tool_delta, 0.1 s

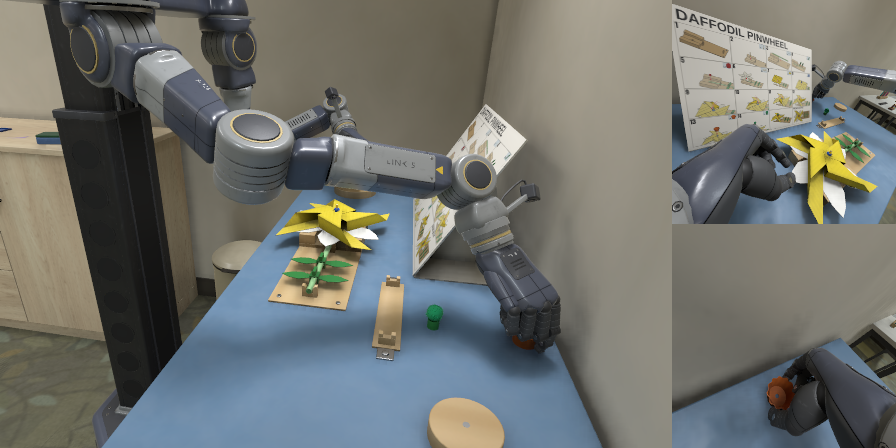R 285 385 510, 16 98 7, 43 0 -90, 23, tips 15 20 125, 15 72 126, 6 44 74, -10 40 66, -21 39 60. L 36 296 1007, -33 62 -71, -91 0 42, 1, tips 15 -35 125, 16 -58 125, 7 -44 74, -10 -40 66, -21 -39 59. Base. Camera 1182, 1 39 92, 100 -3 0

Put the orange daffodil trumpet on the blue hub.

R500500500500500500485t500503500i500496500m500500499l500500500 L500500500500500500501t500500500i500500500m500500500r500500500l500500500 B500500500
